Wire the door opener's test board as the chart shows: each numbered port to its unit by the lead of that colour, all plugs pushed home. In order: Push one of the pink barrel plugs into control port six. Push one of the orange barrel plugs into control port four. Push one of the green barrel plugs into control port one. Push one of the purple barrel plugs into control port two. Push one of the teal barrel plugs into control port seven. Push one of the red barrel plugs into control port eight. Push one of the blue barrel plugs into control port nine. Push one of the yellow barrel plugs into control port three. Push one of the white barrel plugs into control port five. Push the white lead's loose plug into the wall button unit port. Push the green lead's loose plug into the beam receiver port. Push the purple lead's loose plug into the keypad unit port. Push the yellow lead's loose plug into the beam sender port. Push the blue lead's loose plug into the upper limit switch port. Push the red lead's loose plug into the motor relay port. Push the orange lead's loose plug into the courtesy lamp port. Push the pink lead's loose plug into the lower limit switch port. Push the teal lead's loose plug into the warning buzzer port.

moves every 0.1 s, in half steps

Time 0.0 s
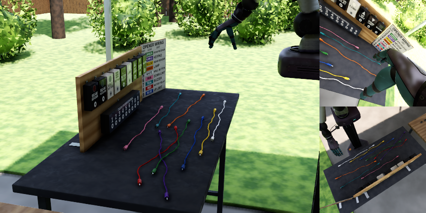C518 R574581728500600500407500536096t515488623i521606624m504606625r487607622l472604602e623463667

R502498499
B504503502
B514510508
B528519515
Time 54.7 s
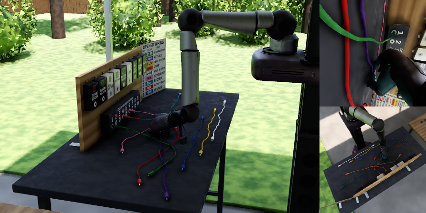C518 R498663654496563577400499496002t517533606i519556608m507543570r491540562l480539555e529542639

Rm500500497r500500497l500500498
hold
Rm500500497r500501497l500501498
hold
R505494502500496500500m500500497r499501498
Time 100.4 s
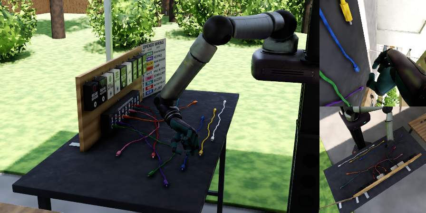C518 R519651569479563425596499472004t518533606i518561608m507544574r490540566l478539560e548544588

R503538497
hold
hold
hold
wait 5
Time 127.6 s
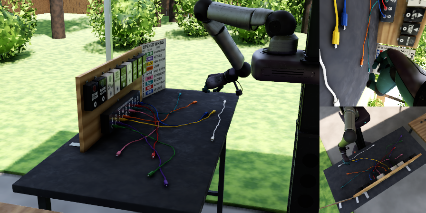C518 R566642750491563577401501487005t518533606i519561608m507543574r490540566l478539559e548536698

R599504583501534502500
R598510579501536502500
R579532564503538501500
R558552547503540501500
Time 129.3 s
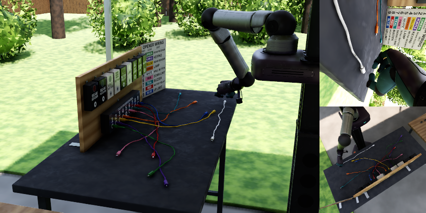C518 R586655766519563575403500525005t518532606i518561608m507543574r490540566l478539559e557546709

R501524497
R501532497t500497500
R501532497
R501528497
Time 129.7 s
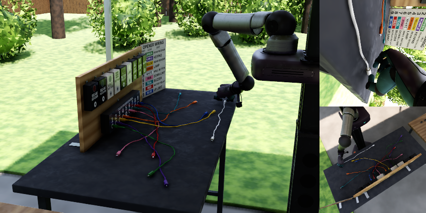C518 R585660765519563575403500525010t518529606i518565608m507543574r490540566l478539559e558551709

R501524497
R501516497
hold
Rt500499500
hold
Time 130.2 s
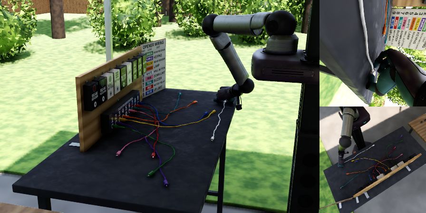C518 R585663765519563576403500525011t517529606i518565608m507543574r490540566l478539559e559553709

hold
Rt501504500i501495500
hold
hold
Rt500503500i500495500
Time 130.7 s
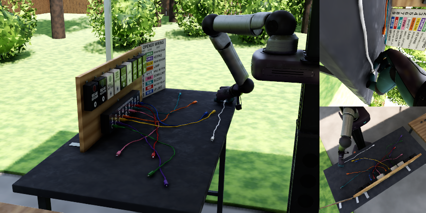C518 R585663765519563576403500525005t518532606i518561608m507543574r490540566l478539559e559553709

Ri500495500
Rt500498500i501495500
R506502498t500496500i501495500
Rt501505498i501494497m500500499r500500499l501500499
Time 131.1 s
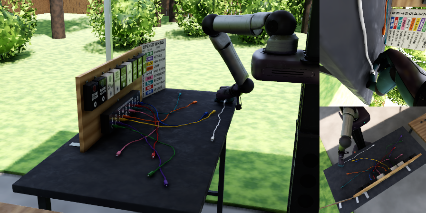C518 R585663765519563576403500524004t517531606i519557608m507543574r490540566l478539559e558553709

Rt501514494i502489493m500500497r500500497l501500497
Rt502519491i503485490
Rm500500497r500500497l501500497
Rt502518490i504483489m500500497r500500497l501500497
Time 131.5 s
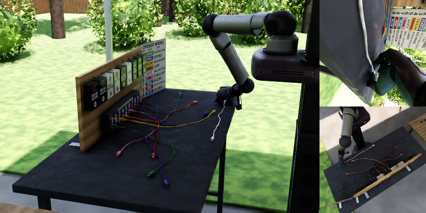C518 R585663765519563576403500525001t518534606i519557608m507543570r490540562l479539556e559553709

Rm500500497r500500497
Rm500500497r500500497l500500498
hold
Rm500500497r500501497l500501498
R502494499500498500500
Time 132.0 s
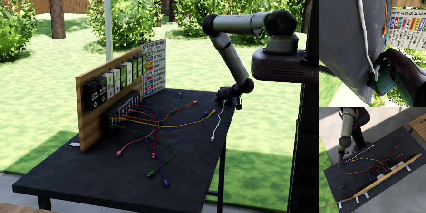C518 R585663765519563576403500524001t517534606i518557608m507543566r491540558l479540553e559553709

R504478499500492500500
R497462492500486500500m500501498r499501499l500501499
R485454482499478498500t501513493i503486491
R466454466499472498500t501508496i502490494m500501498r499501499l500501499
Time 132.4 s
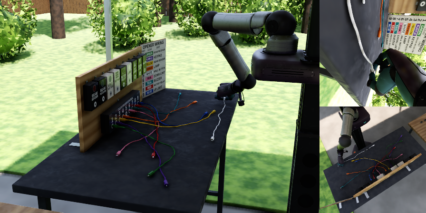C518 R584657764512563577401501515001t517534606i518557608m507544564r490541557l479541551e558550709

R444456448499464498500t501507496i502491495m500501498r500501499l500501499
R430454437499458498500m500501499
R420454429499454498500t501508495i502490494r500502499
R417456426499454498500t501510495i502489493
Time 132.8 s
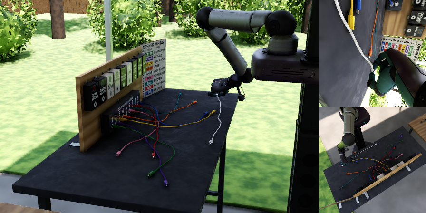C518 R570649753494563577400502490002t518534606i519557608m507545562r490543556l478542551e551545702

R414462423499454498500t501512494i502487492
R411470420500454500500t501514492i503486490
R405480418500456500500t502516491i502485489
R403490417500458500500t501515492i501485490
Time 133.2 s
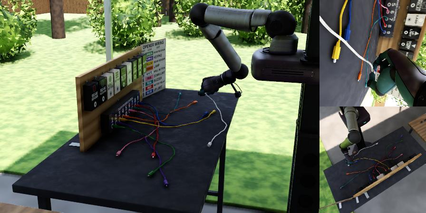C518 R553644739474563573407503464002t517534606i518557608m507545562r490543555l478542551e543540692

R400498415499460498500t502513493i503487491
R402502415499460498500t501508495i502491494
R402504415499460498500t501507496i501492495
R401506417499462498500
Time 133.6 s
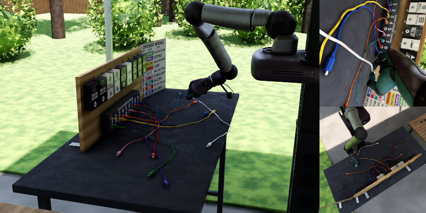C518 R535645724458564565418504443002t518534606i518557608m507545562r490543556l478542551e537538680

R401506417500462500500
R401506417500462500500
R401506417500462500500
R401506417501462497500
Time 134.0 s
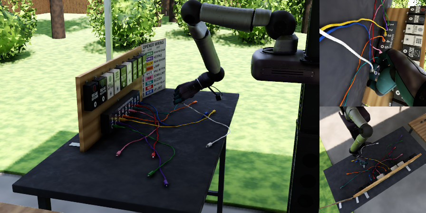C518 R517646710445564554433505426002t518534606i518557608m507545562r490543556l478542551e533536668

R401506417501462497500
R401506417501462497500
R401506417500462500500
R399506418500464500500
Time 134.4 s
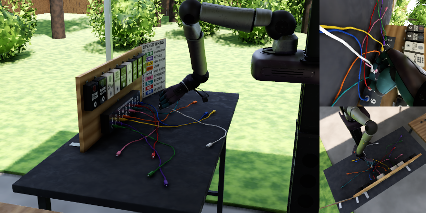C518 R498647695435564540452506413002t518534606i518557608m507545562r490543556l478542551e530535658

R400506420500464500500
R405506433502466499500e494512455
R414508451502472499500t501508496i502491494
R422512474500480500500i502491495
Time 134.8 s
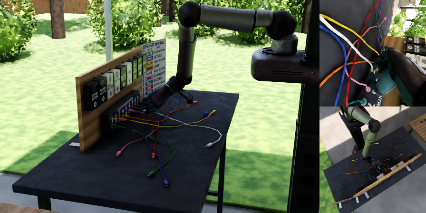C518 R481649683429564528469507405002t518534606i518557608m507545562r490543556l478542551e529536650

R429514492500486500500
R436516507500490500500t501509495i502490494
R443514513500492500500t501511494i502488492
R457512512500494500500t501510495i502489493
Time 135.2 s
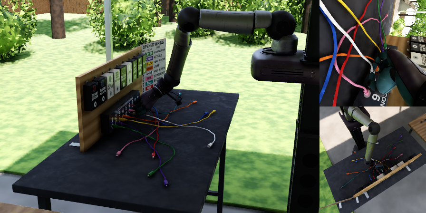C518 R469652684427565523476507403002t518534606i520557608m507545562r490543556l478542551e529541652

Rt500508496i501491494
R493500505t501509496i500491495
Ri499491495
hold
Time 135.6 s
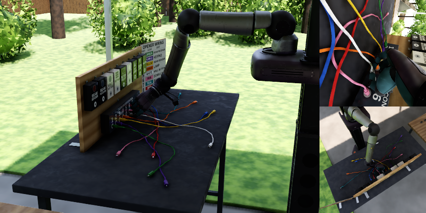C518 R467653684427565522477507403002t517534606i519557608m507545562r490543556l478542551e529543653

hold
hold
hold
R505500502
hold
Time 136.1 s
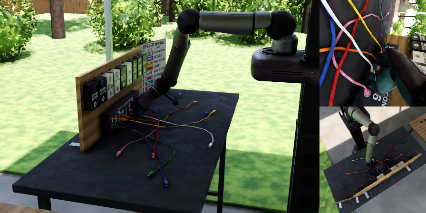C518 R467653684427565522477507403002t517534606i518557608m507545562r490543556l478542551e529543653

hold
R498498505
R492498507499500498500
R490498508
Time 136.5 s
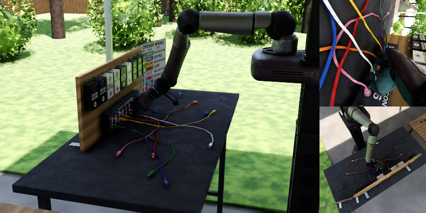C518 R467653685427565522477507403002t517534606i518557608m507545562r490543556l478542551e529544653

R489498506
R491498503
R491498503
R492498501
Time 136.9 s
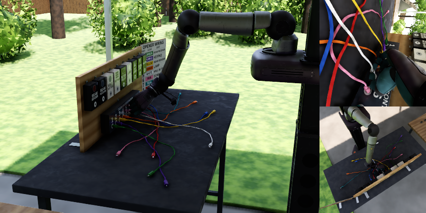C518 R465653686428565522477507403002t517534606i518557608m507545562r490543556l478542551e529544654

R492498503
R492498503t501511495i502489494
R492498503t501513494i503487493
R491498503t501515492i503486491
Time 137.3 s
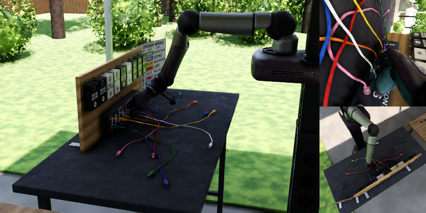C518 R464653686428565522477507403002t518534606i518557608m507545562r490543556l478542551e529545654

R489496504t501517491i503484490
R489498504t502518490i504483489
R486498503t502519489i504482488
R486498503
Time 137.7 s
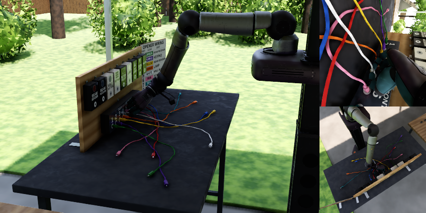C518 R463653686428566522477507403002t518534606i519557608m507545562r490543556l478542551e529545654

R484498504i504482488
R483498506
hold
hold
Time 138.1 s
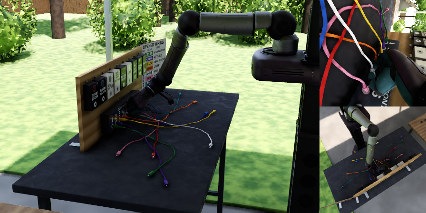C518 R462653686428566522477507403002t520534606i518557608m507545562r490543556l478542551e529545654

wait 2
R497500503t500510495i502490495
R501500502t500501500i500499500
R503500501t500498500i500502500
R504500500t500497500i500503500
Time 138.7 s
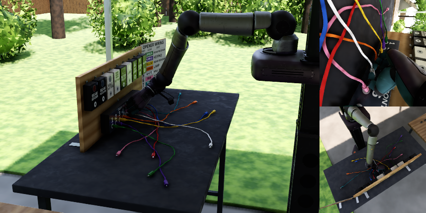C518 R462652686428565522477507403003t520534606i518557608m507545562r490543556l478542551e529545654

hold
R506498500
R515484499
R526468495500498500500t500498500i499501500
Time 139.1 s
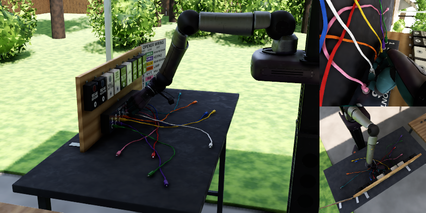C518 R463652686428565522477507403006t519532606i519559608m507545562r490543556l478542551e529544654

R543454484498492501500
R562452471498486501500t500501500i500502500m500499503r500498502l500499502
R578464456498474501500t499502500m500498507r500499504l500499503
R586476445498462501500i500501500m500499508r500498507l501498506
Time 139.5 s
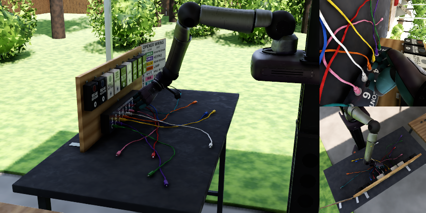C518 R472644682426565517484507402006t519532606i518561608m507544565r490542558l478541552e529536651

R590486439498454501500m500499507l500499504e499498479
R590490437498452501500t499500500m499500505r500499503
R593492434496452501500r500500502l500500502
R595494428496450501500r500500502
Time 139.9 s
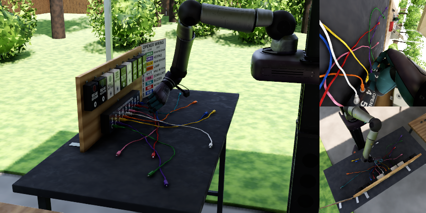C518 R487642670424565495511506401005t518533606i518561608m506543573r490541563l478540557e529535647

R597496428496450500500m500500501r500500502
R598500425497450499500r500500502l500500502
R600500425497450499500
R602500424497450499500l501500501
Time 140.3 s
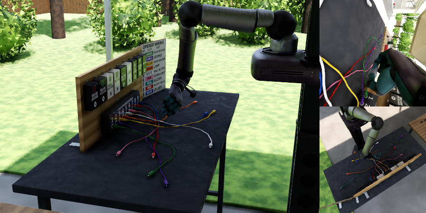C518 R504642656429564473539504408005t518533606i518561608m506543574r490541565l478540559e529535641

R602500424496450500500e502514448
R600502425496452500500e504516441
R600502425497452499500
R599502423497450499500
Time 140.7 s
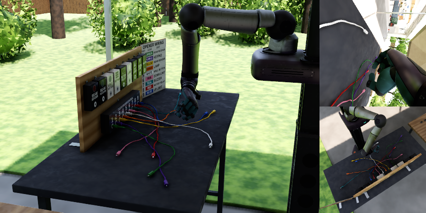C518 R522642641440564452564503423005t518533606i518561608m506543574r490541566l479540559e530537631

R599500423497450499500
R599500423497450497500
R596504426497452497500e521510424
R588512431497452499500e525518418
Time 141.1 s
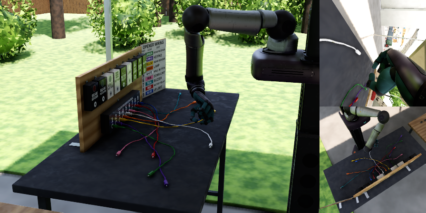C518 R539643627457564436584501445005t518533606i518561608m506543574r490541566l479540559e532538619

R571532444497452499500e522532432
R551550460497454499500e517546449
R528562479499462498500
R514558491499472498500
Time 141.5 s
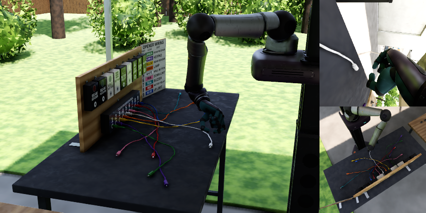C518 R550650618476563426595500470005t518533606i518561608m506543574r490541566l479540559e536545609

R506538498499484498500
hold
hold
hold
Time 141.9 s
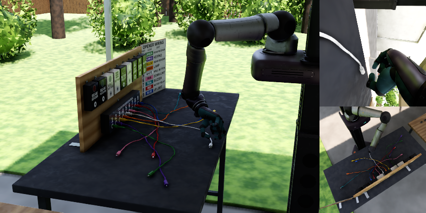C518 R550655618482563424597499477005t518533606i518561608m506543574r490541566l479540559e536550609

R501512502t499496501i499504500
R499526503
R499534503501500502500
R501532502
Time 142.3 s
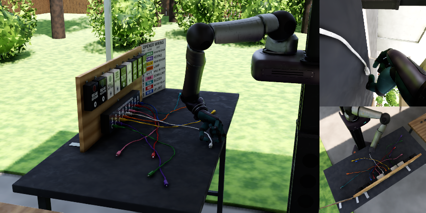C518 R550659618482563424597500477010t517529607i517565608m506543574r490541566l479540559e535553610

R501526502
R503524501
R503516501
hold
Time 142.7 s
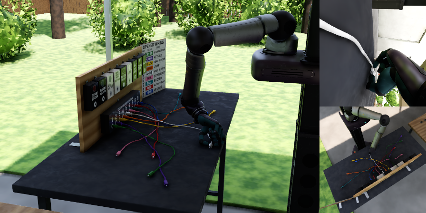C518 R550663618482563425597500477010t516529607i517565608m506543574r490541566l479540559e535556611

Rt501499500
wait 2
Rt501505500i500495500
hold
Ri501495500
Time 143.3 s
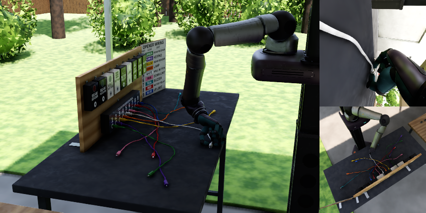C518 R550663618482563425597500477006t517532606i518563608m506543574r490541566l479540559e535556611

Ri501495500
Ri501495500
Rt501498500i501495500
Rt500496500i500495500
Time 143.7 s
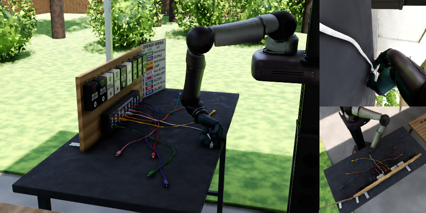C518 R550663618482563425597500477004t517533606i518560608m506543574r490541566l479540559e535556611

Ri500495500
Ri501495500
Ri501495500
Ri501494500
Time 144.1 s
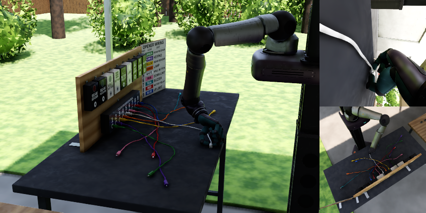C518 R550663618482563425597500476005t517530606i519557608m506543574r490541566l479540559e535556611

hold
Rt500501500i500499499
Rt501508497i501493496m500500499r500500499l500500499
Rt502515493i503487491m500500497r500500497l500500497
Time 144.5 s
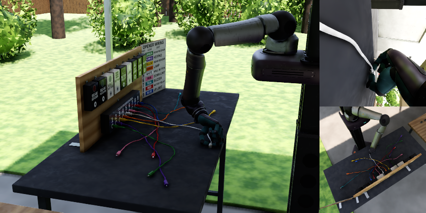C518 R550663618482563425597500476002t518532606i519556608m506543573r490541565l479540559e535556611

Rt502518491i504483489
Rt502516491i504482488m500500497r500500497
Rt502517491m500500497r500500497l501501498
Rm500500497l501501498
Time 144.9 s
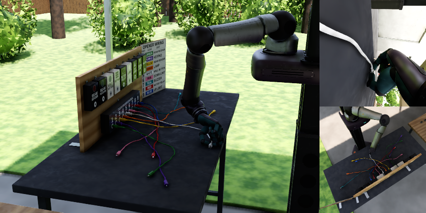C518 R550663618482563425597500477001t518533606i519556608m506543569r490541561l479540555e535556611

Ri504481487m500500497r500500497l500501498
hold
Rm500500497r500501497l500500498
R500496500500504500500
R500478500500510500500m500500497r500501498l500501498
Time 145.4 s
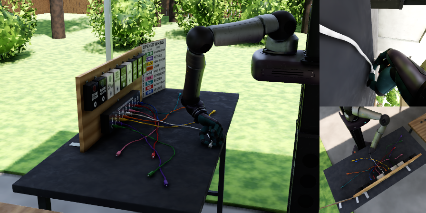C518 R550662618481563425597500475001t518533607i519556609m506543565r490541558l479541553e535555611

R496458501500516500500
R489438506500520500500t501512492i503484489m500501498r499501498l500501498e496448501
R474424512500524500500t500508495i502488492
R457408516500528500500t500506496i502489493m500501499
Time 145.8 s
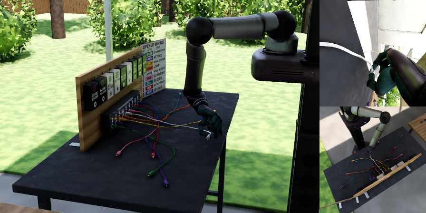C518 R546652619472564428593500463002t518534606i520556609m506544563r490542556l478542551e535548611

R444394521500532500500m500501499r500501500e499408515
R439386520498536501500e505402513
R436386522498536501500t500508495i500488492
R434386522498538501500t500510495i500486491e514386531
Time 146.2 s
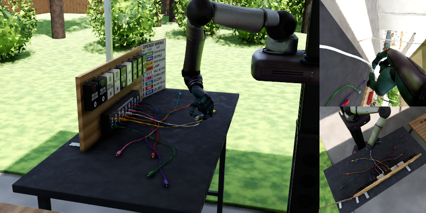C518 R535632623457564436583500445002t518534606i521556609m506545562r490543556l478542550e535531614

R428394525500540500500t501511494i501485490m500500501e517382547
R422406527500544500500
R414428528500544500500t501509495i501487491
R410450527500546500500t501506496i502489493
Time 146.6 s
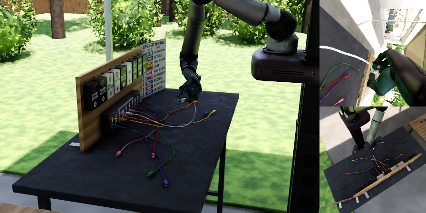C518 R520617628443564449566500425002t518534607i520556609m506545563r490543556l478542550e538513621

R405470527500546500500
R404486529500548500500t501507496i501488493
R402496530500548500500t501509495i501487491
R402500530500548500500t501511494i503485490e497502510
